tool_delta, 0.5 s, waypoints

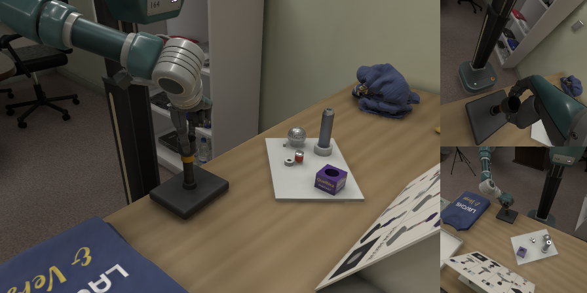R -77 374 655, 0 100 -1, 6 1 100, 33, tips 11 20 124, 25 68 125, 7 70 125, -10 43 56, -22 42 51. Camera 519, -1 51 86, 100 1 0

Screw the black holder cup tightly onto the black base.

R492504470500499488514t502491500i500511500m500510500r500498502l500500500
